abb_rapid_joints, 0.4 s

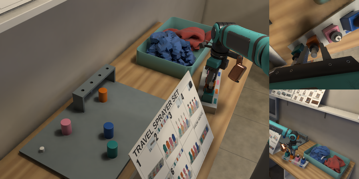R joints 46 -3 112 0 71 131, 442 -389 98, 0 0 -100, 6 -100 0, 38. Base. Camera 78 595 824, 49 -61 -63, -75 -66 5
MoveAbsJ [45.6,-3.5,112.2,-0.1,71.3,131.0], vmax, fine, tool0;
g_MoveTo 37.8;
Set_base [0.0,0.0,0.0];

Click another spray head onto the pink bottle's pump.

MoveAbsJ [45.6,-4.4,108.2,-0.1,76.2,131.0], vmax, fine, tool0;
Set_base [0.1,0.0,0.0];
